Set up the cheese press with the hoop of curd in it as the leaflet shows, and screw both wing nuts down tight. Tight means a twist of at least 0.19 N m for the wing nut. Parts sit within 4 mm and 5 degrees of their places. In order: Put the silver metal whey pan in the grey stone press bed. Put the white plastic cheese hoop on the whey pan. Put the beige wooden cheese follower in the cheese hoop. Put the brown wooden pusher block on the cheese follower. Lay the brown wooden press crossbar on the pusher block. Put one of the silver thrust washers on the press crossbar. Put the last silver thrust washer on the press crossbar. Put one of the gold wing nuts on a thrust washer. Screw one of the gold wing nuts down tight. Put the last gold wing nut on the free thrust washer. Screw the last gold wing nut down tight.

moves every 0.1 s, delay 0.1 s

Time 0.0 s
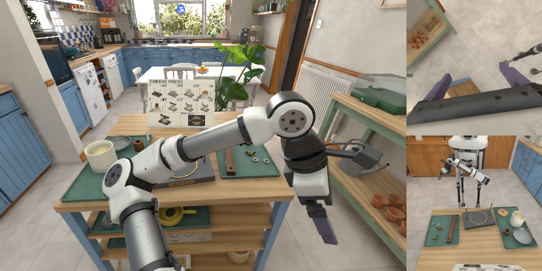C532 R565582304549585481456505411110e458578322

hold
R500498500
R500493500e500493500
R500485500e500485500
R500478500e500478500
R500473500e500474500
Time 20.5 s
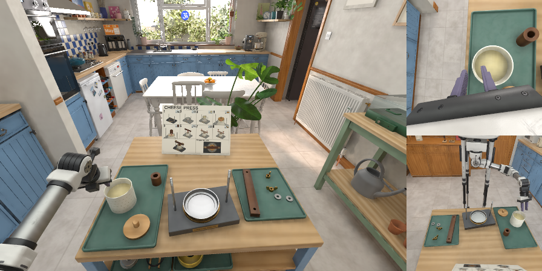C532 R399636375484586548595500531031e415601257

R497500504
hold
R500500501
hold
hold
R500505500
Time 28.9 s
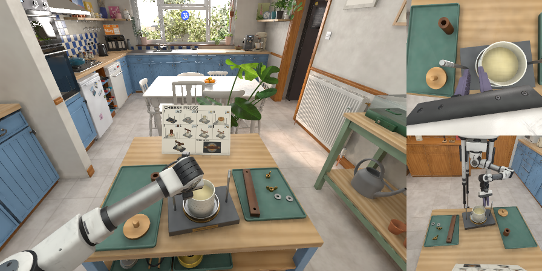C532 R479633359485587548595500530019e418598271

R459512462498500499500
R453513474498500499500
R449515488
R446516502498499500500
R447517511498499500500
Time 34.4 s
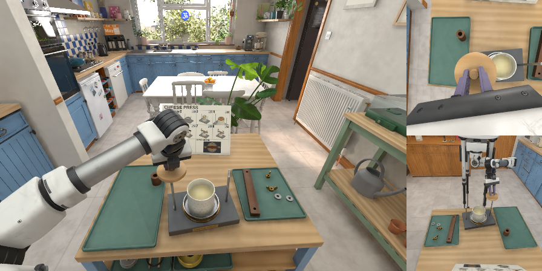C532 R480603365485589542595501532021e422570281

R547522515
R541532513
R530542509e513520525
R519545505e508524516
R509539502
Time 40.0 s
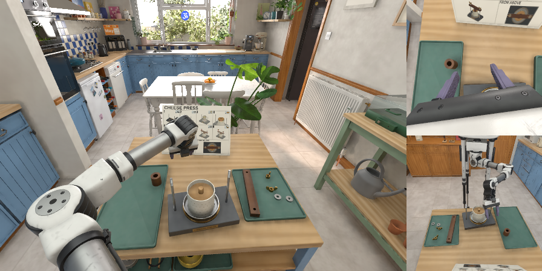C532 R472623406483585550595500532072e432580300

R444515508
R448525504502500500500
R454533503502500500500
R467542503502500501500
R479543502502500501500
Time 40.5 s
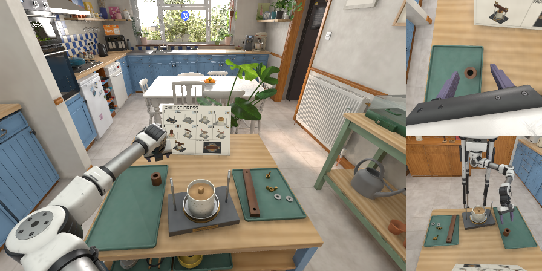C532 R446634410483583553595500532072e427589293

R490536501
R496523500
R500511500501500500500
R500505500
hold
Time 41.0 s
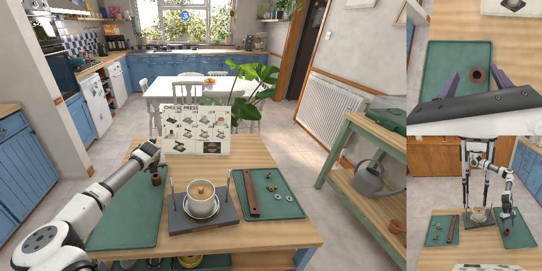C532 R442648411482582554595500532072e427595292

hold
hold
R501505500
R501512499
R501521499
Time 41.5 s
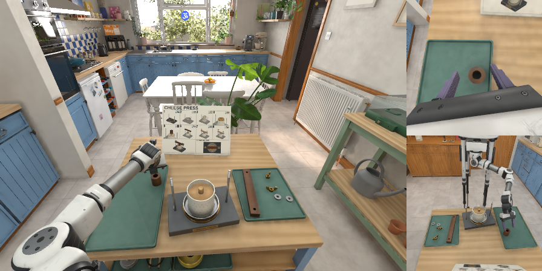C532 R442650411482582554595500532072e427596292

R501526500
R501525500
R501521500
R500515500
R500511500
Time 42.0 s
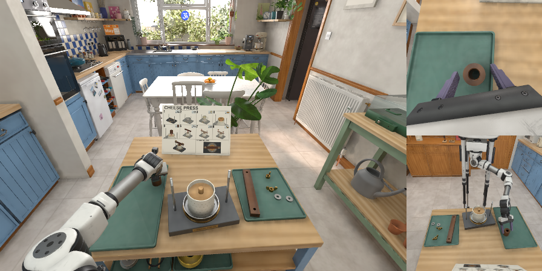C532 R442661411482582554595500532072e429602292

R499506500
hold
hold
hold
R500500500500500500460
R500500500500500500460
R500500500500500500460
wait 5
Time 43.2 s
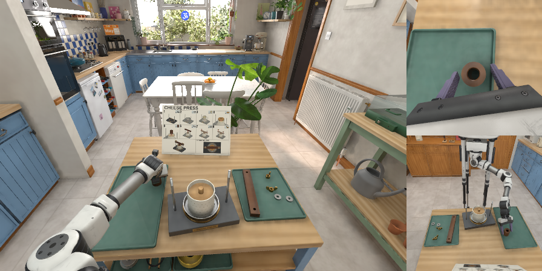C532 R442663411482582554595500532072e429603292

R500500500500500500460
R500500500500500500460
R500500500500500500490
R500500500500500500490
R500496500500500500490
R500489500
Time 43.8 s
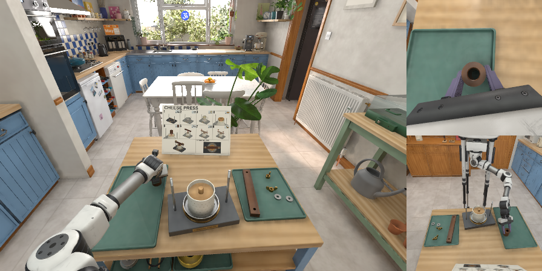C532 R442663411482582554595500532046e429603292

R500476500
R500464500
R502454498
R506447496
R512445492
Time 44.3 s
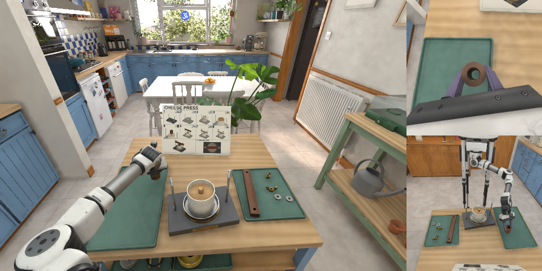C532 R443647410482582554595500532046e426593291

R519447487
R528455481
R536465476
R543475472
R546484469
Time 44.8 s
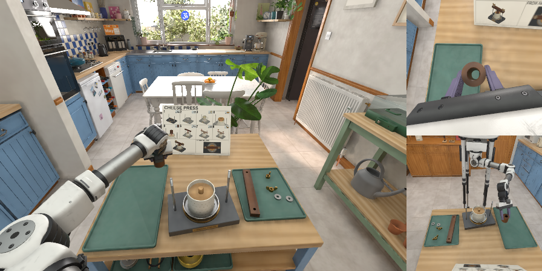C532 R456624401482582554595500532046e424582288

R548491467
R548496467
R549497467
R549498467
R549498468
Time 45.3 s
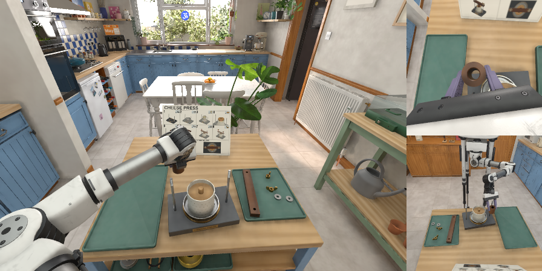C532 R481619384482582555595500532046e425578290

R547499469
R538505475
R524515484
R511519493
R503516498
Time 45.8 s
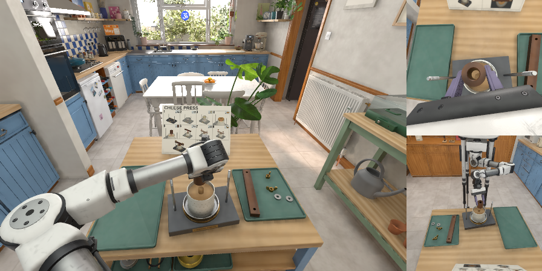C532 R499623372482582554595499532046e429579296

R501510499
R500505500
R500502500
hold
hold
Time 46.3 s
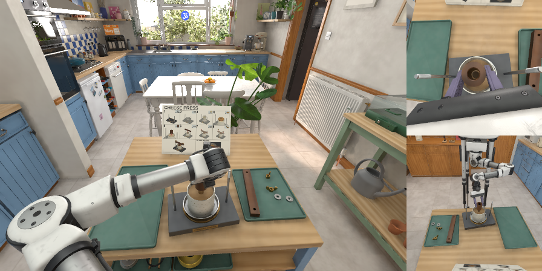C532 R499626371483582554595499532046e429581296

hold
R500501500
R499503501500501500500
R499505501
R499505501
R499505500
R500505500
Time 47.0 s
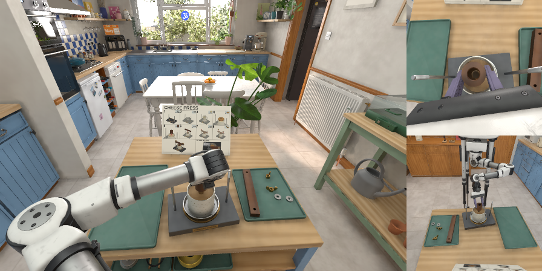C532 R499628372483582554595499531046e429582296

R500505500
R500505500
R500505500
R500505500
R500505500
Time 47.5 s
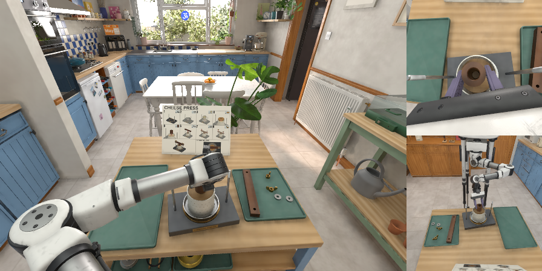C532 R499631372483582554595499531046e429583296

R500505500
R500505500
R500505500
R500505500
R500505500
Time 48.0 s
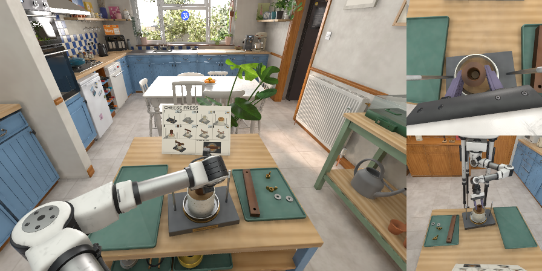C532 R499634372483582554595499531046e429585296

R500504500
hold
hold
R500501500500500500514
hold
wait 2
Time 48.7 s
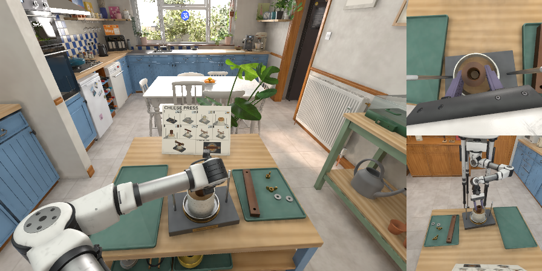C532 R499635372483582554595499531046e429585296

hold
R500500500
hold
hold
R500491500
R501481500
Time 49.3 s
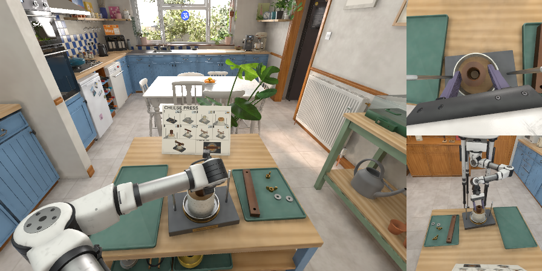C532 R499634372483582554595499531060e429585296

R505467497500502500500
R512459493500504500500
R525463485500506500500
R539475477500507500500e514482516
R549486473500507500500
